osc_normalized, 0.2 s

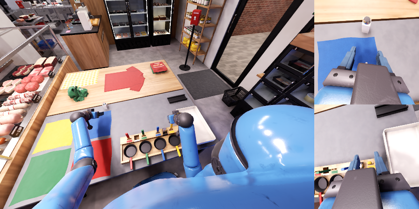R 437 -270 207, 61 -8 -79, -13 -99 0, 43. L 746 245 106, 62 -26 -74, -38 -92 0, 61. Base. Camera 102 -28 820, 60 -23 -77, -36 -93 0

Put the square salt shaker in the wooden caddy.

[0.000, 0.000, 0.000, 0.000, 0.000, 0.000, 0.08, 0.000, 0.000, 0.000, 0.000, 0.000, 0.000, -0.30, 0.056, -0.017, 0.000]
